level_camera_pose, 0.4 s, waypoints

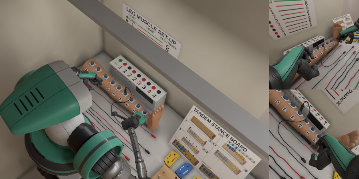R 87 1492 828, 0 100 3, 50 -3 86, 11, tips 18 28 106, 18 66 108, 6 43 74, -10 40 66, -21 39 60. L -144 1423 1016, 39 86 -33, -88 24 -41, 12, tips 18 -28 107, 17 -66 108, 6 -44 74, -10 -40 66, -21 -39 59. Base. Camera 2420, 5 81 58, 100 -6 0
R522873457500600503550497586011t500500500i500500500m500500500r500500500l500500500 L464856504539586467412524459012t500500500i500500500m500500500r500500500l500500500 B500500500

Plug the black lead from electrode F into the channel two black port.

R525891449500600501569499572011t500499500i500501500r500501500 Lt499500500i500501500m500500499
